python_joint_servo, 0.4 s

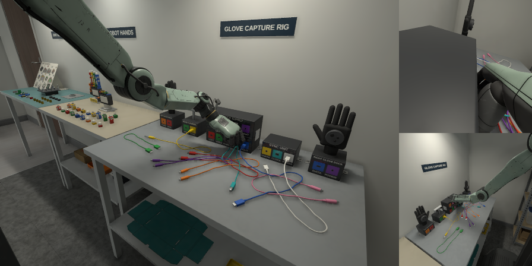R joints 4 33 42 -47 -68 118, 727 -191 31, 34 -12 -93, -17 -98 7, 1, tips 17 42 128, 24 69 133, 8 54 75, -14 52 67. Torso joints 734. Base. Camera -70 -559 467, 74 53 -40, 59 -81 1
arm.servo_j([0.069, 0.582, 0.737, -0.822, -1.179, 2.055])
arm.gripper.move(0.001)
arm.move_thumb(0.017, 0.042, 0.128)
arm.move_index(0.024, 0.069, 0.133)
arm.move_middle(0.008, 0.054, 0.075)
arm.move_ring(-0.014, 0.052, 0.067)
torso.move(0.734)
base.move(0.000, 0.000, 0.000)

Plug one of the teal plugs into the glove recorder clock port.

arm.servo_j([0.068, 0.595, 0.720, -0.822, -1.171, 2.059])
arm.gripper.move(0.000)
arm.move_thumb(0.019, 0.045, 0.127)
arm.move_index(0.024, 0.065, 0.131)
